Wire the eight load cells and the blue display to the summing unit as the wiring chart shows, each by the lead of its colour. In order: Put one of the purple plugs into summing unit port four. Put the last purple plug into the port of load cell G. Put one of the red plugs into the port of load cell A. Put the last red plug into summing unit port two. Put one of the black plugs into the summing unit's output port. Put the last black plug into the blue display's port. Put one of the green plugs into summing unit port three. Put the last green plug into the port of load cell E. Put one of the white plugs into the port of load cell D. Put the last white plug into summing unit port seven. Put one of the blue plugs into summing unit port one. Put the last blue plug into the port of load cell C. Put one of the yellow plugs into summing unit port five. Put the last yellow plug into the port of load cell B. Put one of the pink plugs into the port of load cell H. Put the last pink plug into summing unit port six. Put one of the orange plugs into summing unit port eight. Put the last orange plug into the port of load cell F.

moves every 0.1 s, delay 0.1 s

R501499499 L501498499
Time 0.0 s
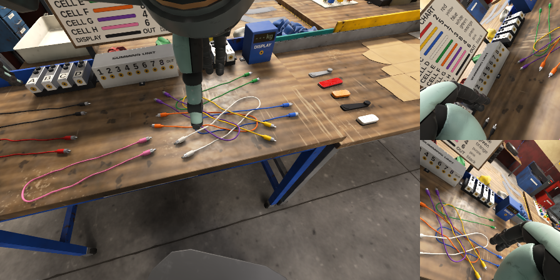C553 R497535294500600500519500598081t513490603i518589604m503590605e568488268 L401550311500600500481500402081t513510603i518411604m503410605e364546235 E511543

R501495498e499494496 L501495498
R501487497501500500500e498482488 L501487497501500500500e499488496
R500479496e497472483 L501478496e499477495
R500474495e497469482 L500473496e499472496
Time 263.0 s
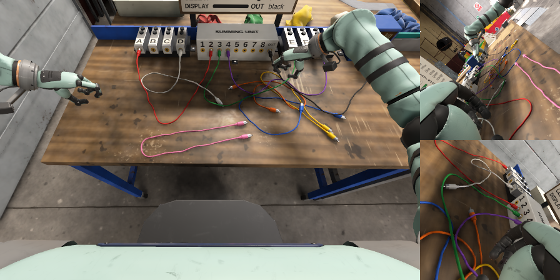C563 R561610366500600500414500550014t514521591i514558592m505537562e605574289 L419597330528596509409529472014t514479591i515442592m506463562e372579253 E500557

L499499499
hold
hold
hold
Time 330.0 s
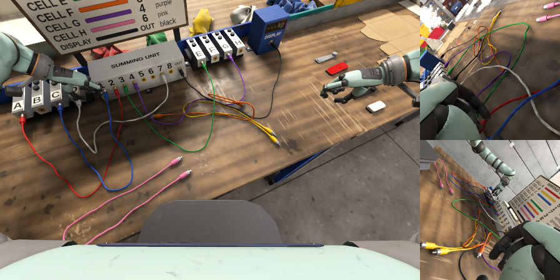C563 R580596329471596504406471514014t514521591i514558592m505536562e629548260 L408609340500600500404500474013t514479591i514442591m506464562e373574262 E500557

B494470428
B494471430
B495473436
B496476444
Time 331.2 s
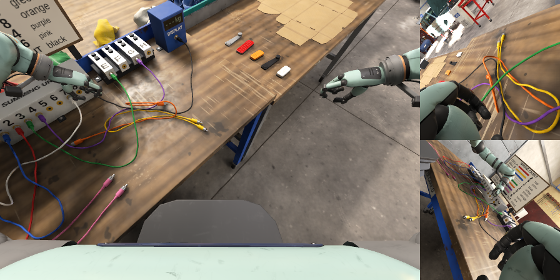C563 R579596329471596504406471514014t514521591i514558592m505536562e632549257 L407609340500600500404500474013t514479591i514442591m506464562e376574266 E500557

L512498498500507500500
L523500498500515500500
L534501498500523500500
L542501498500528500500
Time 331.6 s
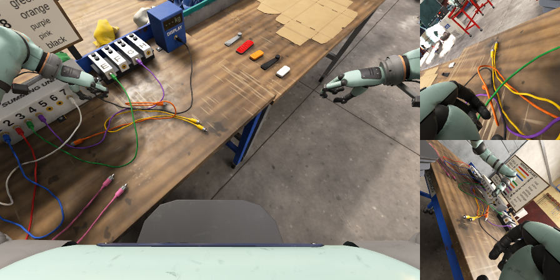C563 R579596329471596504406470514014t514521591i514558592m505536562e631549257 L414610340500600500401500489013t514479591i514442591m506464562e377575269 E500557

L546501497500530500500
L547501497500531500500
L547500497500531499500
L546500497500531499500
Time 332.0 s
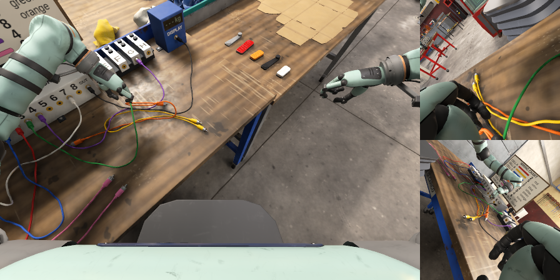C563 R579596329471596504406471514014t514521591i514558592m505536562e631548257 L434611339500600500406500535013t514479591i514442591m506464562e387576281 E500557

L545501497500531500500
L546501497500531500500
L546501497500531500500
L546501497501531500500
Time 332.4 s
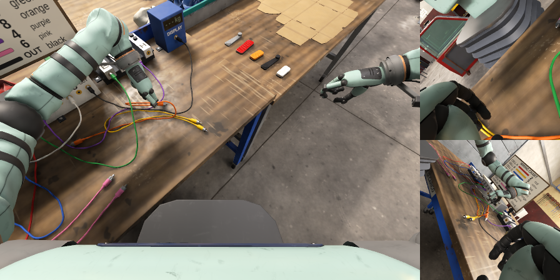C563 R579596329471596504406471514014t514521591i514558592m505536562e631548257 L454612338500600499433500574013t514479591i514442591m506464562e402575295 E500557

L546501496501530499500
L545501496500530499500
L544501497500530500500e552481519
L542500497501529500500e552478515
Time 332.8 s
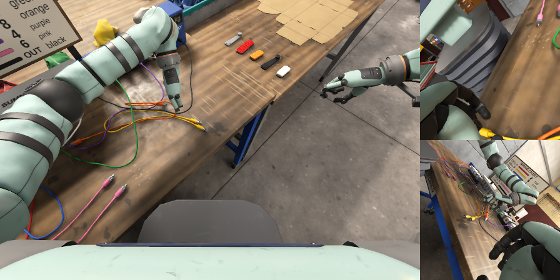C563 R579596329471596504406470514014t514521591i514558592m505536562e631548257 L475613337500600499474501597013t514479591i514442591m506464562e422571305 E500557

L533499497501523500500e543483509
L522499498501515500500e532490504
L510499498501508499500
L502498498
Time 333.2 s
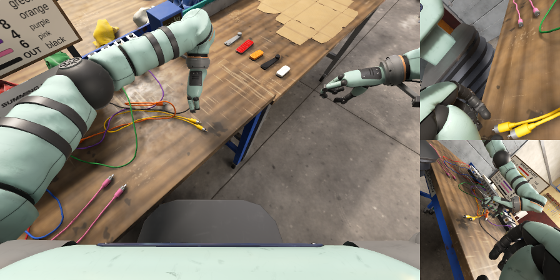C563 R579596329471595504406470514014t514521591i514558592m505536562e630548257 L488614337500600500505500600013t514479591i514442591m506464562e440564309 E500557

hold
L499499499
hold
L499500498500501500500
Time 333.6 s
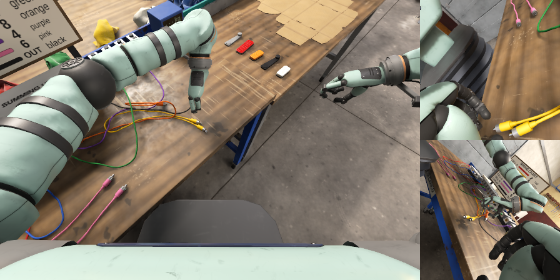C563 R579596329471596504406470514014t514521591i514558592m505536562e631548257 L488614337500600500506500600013t514479591i514442591m506464562e442564309 E500557

L496508496500506500500
L493517494500512500500e504505499
L492523493500516500500e505507498
L492525493500517500500e506510497
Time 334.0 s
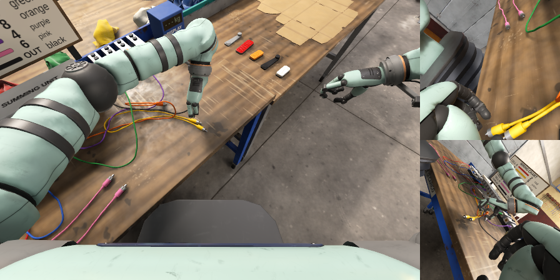C563 R579596329471596504406470514014t514521591i514558592m505536562e630548257 L486619335500600500518500598013t514479591i514442591m506464562e442565309 E500557

L494522494500513500500e505511496
L496518496500507500500
L498515497
L498513498501501500500t500497500i500503500
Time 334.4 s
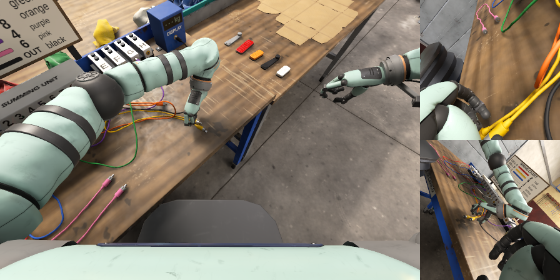C563 R579596329471596504406470514014t514521591i514558592m505536562e630548257 L485629334500600499534501594013t514479591i514442591m506464562e443570308 E500557

L498507499t501495500i501505500
L499501499
Li500505500
Lt500499500i500505500
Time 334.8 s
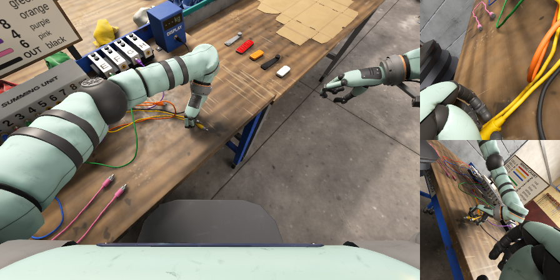C563 R579596329471596504406470514014t514521591i514558592m505536562e630548257 L484632334500600500534500594007t515475591i515446592m506464562e444573306 E500557

Lt499503500i500505500
Li501506500
Li501506499
Li501506499
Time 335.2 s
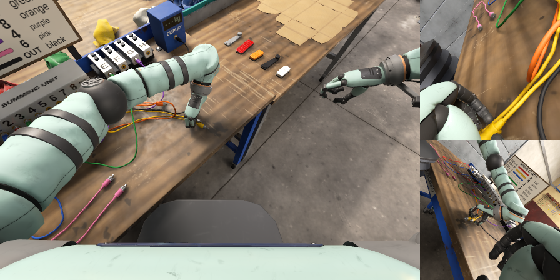C563 R579596329471596504406470514014t514521591i514558592m505536562e630548257 L484632334500600500534500594008t514478591i515450593m506464562e444573306 E500557

Lt500500499i501506499
Lt501497499i501503498
Lt501489496i502509494m500500499
Lt502482492i503516488m500500497
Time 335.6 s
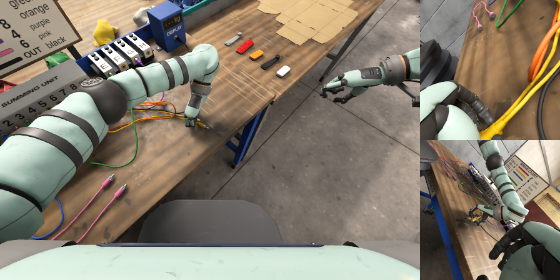C563 R579596329471596504406470514014t514521591i514558592m505536562e630548257 L484632334500600500534500594008t514478591i516452593m506464562e444573307 E500557

Lt502477488i504521484
Li504521484m500500497
Lm500500498
Lt502482490i504516488m500500498
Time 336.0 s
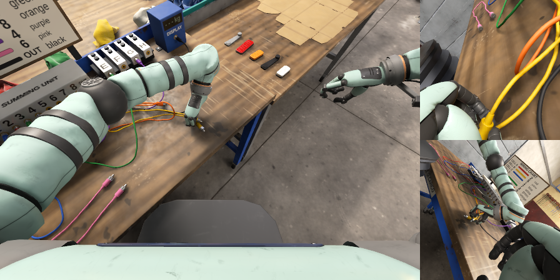C563 R579596329471596504406470514014t514521591i514558592m505536562e630548257 L484632334500600500534500594000t515471589i516458590m506463556e444573306 E500557

Lt502481489i504516487m500500498
Lt502481488i504517486m500500498
Lt503480487i505518484m500499498
Lt503479487
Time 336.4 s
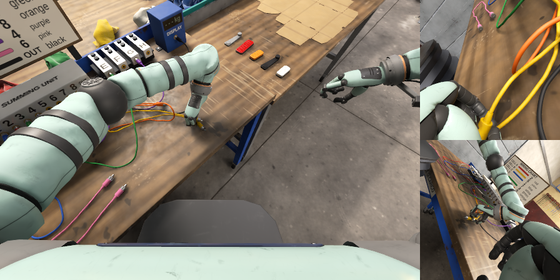C563 R579596329471596504406470514014t514521591i514558592m505536562e630548257 L484632334500600500534500594000t515470590i516459591m506463554e444573306 E500557

hold
Lt503479486i505519483
hold
hold
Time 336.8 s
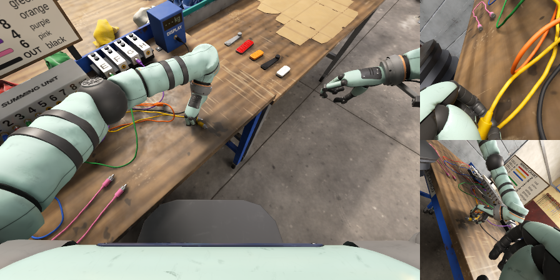C563 R579596329471596504406470514014t514521591i514558592m505536562e630548257 L484632334500600500534500594000t515470591i516459592m506462552e444573306 E500557

hold
Lt503478485
hold
hold
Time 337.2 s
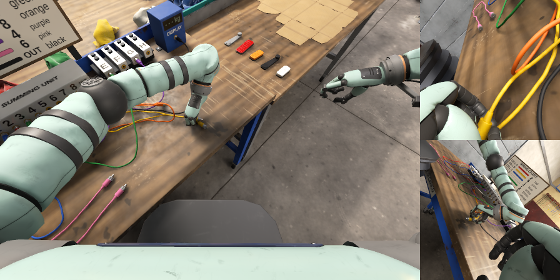C563 R579596329471596504406470514014t514521591i514558592m505536562e630548257 L484632334500600500534500594000t515469591i516459592m506462552e444573306 E500557

Lt503479486
Lt502485491i503512489m500500502
Lt500498498i500497497m500501505
Lt499508500i498485500m500503507
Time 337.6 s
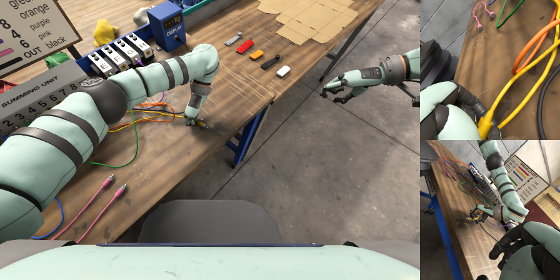C563 R579596329471596504406470514014t514521591i514558592m505536562e630548257 L484632334500600500534500594000t515469591i516458592m506462553e444573306 E500557

Lt499511501i498483500m500501508
Lt499512501i498484500m499500507
Lt499507500i499493500m499499505
Lt500501499i500499500m500500502
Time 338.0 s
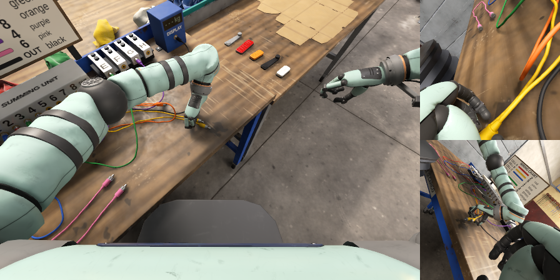C563 R579596329471596504406470514014t514521591i514558592m505536562e630548257 L484632334500600500534500594015t514480591i514441591m505463561e444573306 E500557

L499497498i500502500
L499488498
L499478499
L499469499
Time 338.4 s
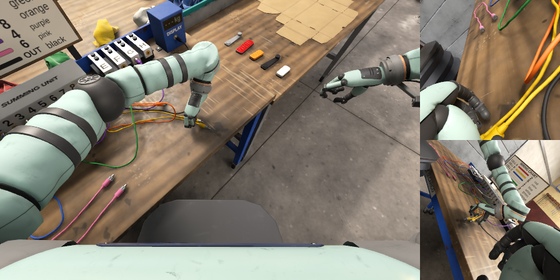C563 R579596329471595504406470514014t514521591i514558592m505536562e630548257 L485629333500600500534500594014t514479590i514442591m505464563e443571307 E500557

L499464499e495469509
L499468499
L499477499
L499487499
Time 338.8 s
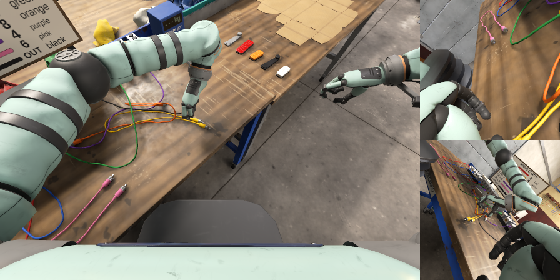C563 R579596329471595504406470514014t514521591i514558592m505536562e631548257 L485616334500600501534500594014t514479590i514442591m505464563e440560310 E500557

hold
hold
hold
L511499496500503500500
L524499494500506500500
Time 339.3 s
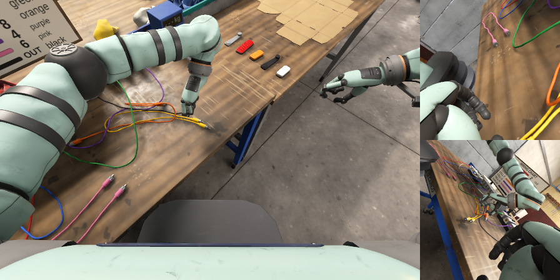C563 R579596329471596504406470514014t514521591i514558592m505536562e630548257 L485614334500600500534500594014t514479590i514442591m505464563e440558311 E500557

L527498493500507500500
L523498493500506500500
L513498496
L503499498
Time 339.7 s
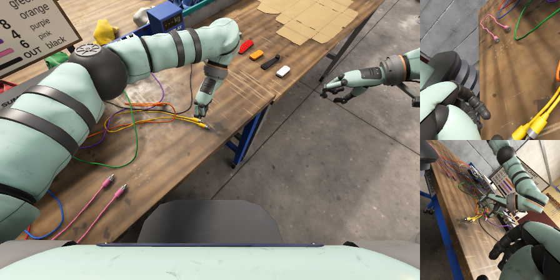C563 R579596329471595504406470514014t514521591i514558592m505536562e630548257 L495614331500600499543501590014t514479590i514442591m505464563e450557310 E500557

hold
hold
L494509496
L489520493
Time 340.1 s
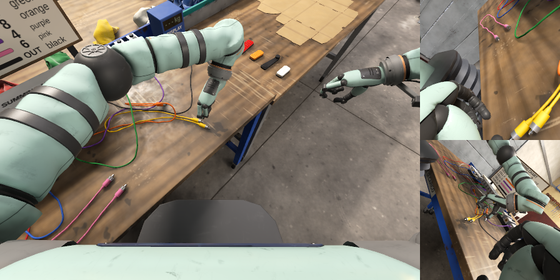C563 R579596329471596504406470514014t514521591i514558592m505536562e631548257 L497614331500600499543501590014t514479590i514442591m505464563e452558310 E500557

L488524492e489517497
L489522493e491515497
L493518495501499500500e496513497
L496513497e501511496
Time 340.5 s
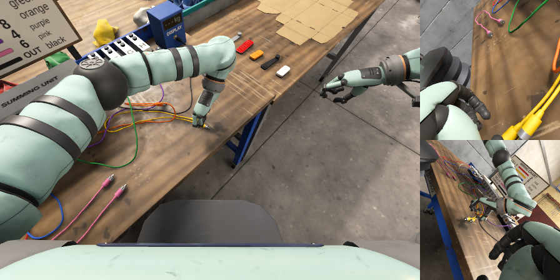C563 R579596329471596504406470514014t514521591i514558592m505536562e630548257 L492624329500600500543500590014t514479590i514442591m505464563e447564309 E500557

L498510498e503509496
L498510496
L497507493
L494503490
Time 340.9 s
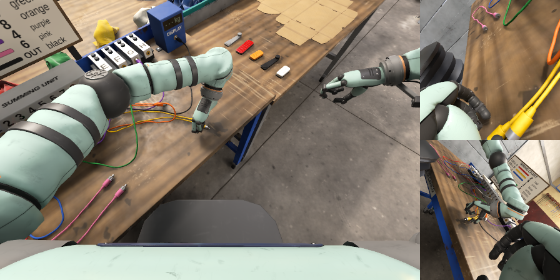C563 R579597329471595504406470514014t514521591i514558592m505536562e630548257 L491630328500600500542500591014t514479590i514442591m505464563e447569308 E500557

L493502488
L494501488
L495500490
L497499493
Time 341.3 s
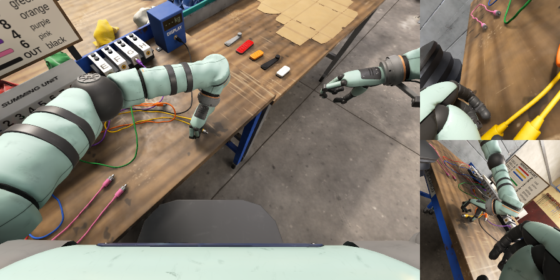C563 R579596329471596504406470514014t514521591i514558592m505536562e631548257 L489632323500600501542499591014t514479590i514442591m505464563e442571307 E500557

L498499497
hold
hold
hold
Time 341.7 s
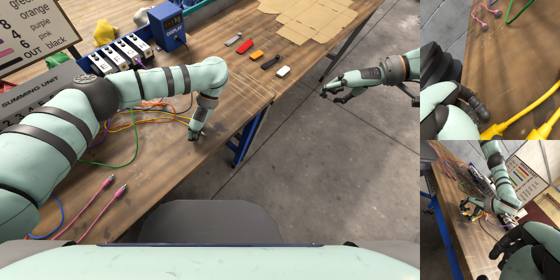C563 R579596329471595504406470514014t514521591i514558592m505536562e630548257 L489632322500600500542500591014t514479590i514442591m505464563e440571307 E500557

L500499499500504499500
L501499500500507500500
L501499501500508500500
L500499501500508500500
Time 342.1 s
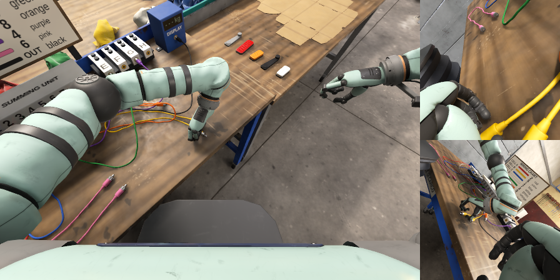C563 R579596329471596504406470514014t514521591i514558592m505536562e631548257 L489632322500600500547500588014t514479590i514442591m505464563e442571307 E500557

L500499500500508500500
L501499500500507500500
L500499500500504500500
hold
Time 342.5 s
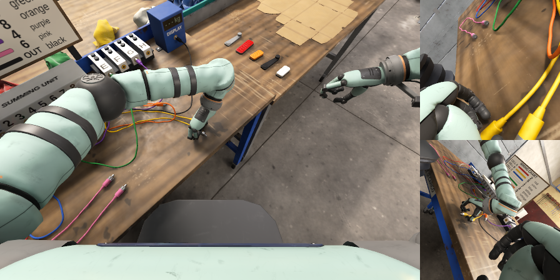C563 R579596329471596504406470514014t514521591i514558592m505536562e630548257 L490632323500600500557500582014t514479590i514442591m505464563e444571307 E500557

hold
Lt500498500i500503500
Lt501496500i501505500
hold
Lt500497500i500505500
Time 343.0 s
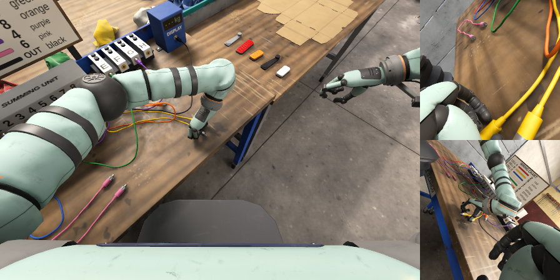C563 R579596329471596504406470514014t514521591i514558592m505536562e630548257 L490632323500600500558500582010t514477590i515445591m506464563e444571307 E500557

Lt500498500i500505500
Lt500498500i500505500
Lt500498500i501505500
Li500501500
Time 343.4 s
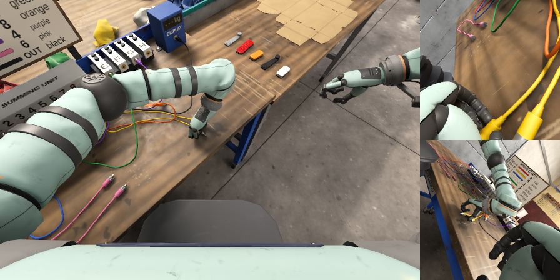C563 R579596329471596504406470514014t514521591i514558592m505536562e630548257 L490632323500600500558500582005t515475590i515450592m506464563e444571307 E500557

Lt500494497i501506496m500500499
Lt502486493i503513491m500500497
Lt502481489i504518487
Lm500500497
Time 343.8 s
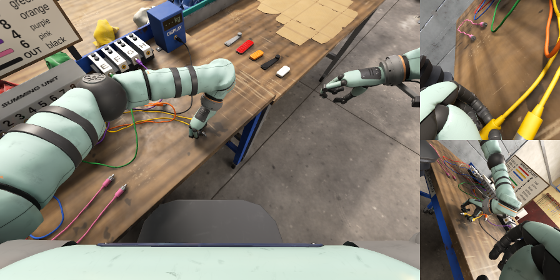C563 R579596329471596504406470514014t514521591i514558592m505536562e630548257 L490632323500600500558500582002t515473590i515452591m506464561e444571307 E500557

Lt502481489i504519487m500500497
hold
Lm500500497
hold
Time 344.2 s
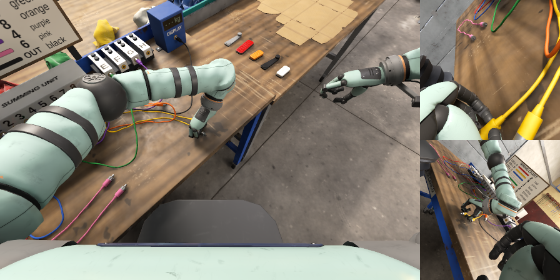C563 R579596329471596504406470514014t514521591i514558592m505536562e630548257 L490632323500600500558500582002t515472590i516452592m506464558e444571307 E500557

L499497499
L499488498i504519486m500500497
L499477499
L498465500500498500500
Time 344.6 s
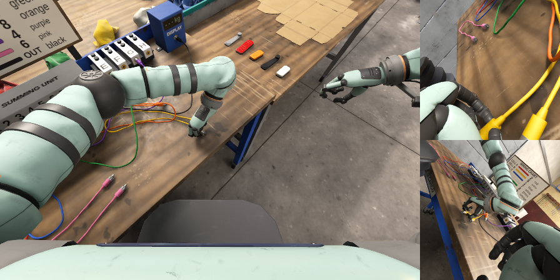C563 R579596329471595504406470514014t514521591i514558592m505536562e630548257 L490629323500600500558500582002t515472590i516452592m506464555e444569308 E500557

L496457501500494500500
L491463506500483500500m500499499
L487474511499471500500
L484482514499466500500
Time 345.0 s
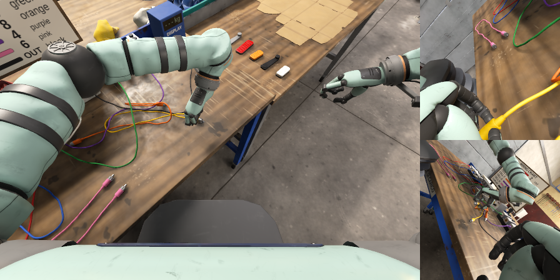C563 R579596329471595504406470514014t514521591i514558592m505536562e630548257 L487614325500600501542499591002t515472590i515452592m506463553e439557311 E500557

L484485515500465500500
L484485514500465500500
L484485513500465499500
L484486513500465499500
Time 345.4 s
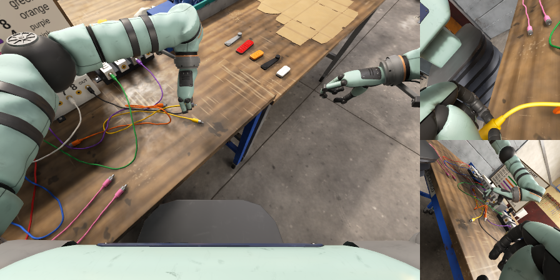C563 R579596329471595504406470514014t514521591i514558592m505536562e631548256 L481607332500600500489500599002t515472590i515452592m506463553e428553310 E500557

L484486513500465500500
L484486514500465500500
L484486514500465499500
L484484513500465499500
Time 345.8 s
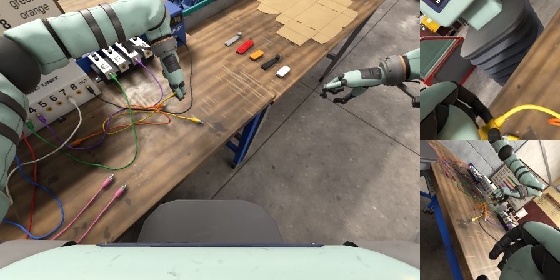C563 R579596329471595504406470514014t514521591i514558592m505536562e631548257 L475602338500600500440500580002t515472590i515452592m506463553e415551307 E500557

L484481513501466499500
L484471513505467497500
L484459512509468495500
L485448510514474494500
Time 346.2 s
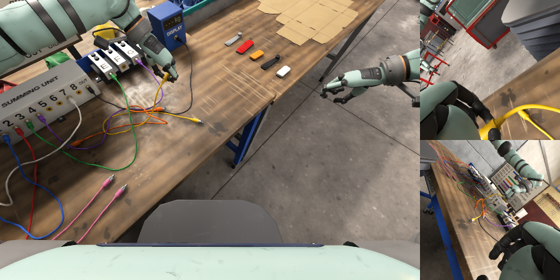C563 R579596329471595504406470514014t514521591i514558592m505536562e631548256 L468591345502600506408499539002t515472590i515452592m506463553e401547301 E500557

L487441507517481495500e474471478
L490438505519488496500e480469479
L492437503521493496500
L494437503521494497500
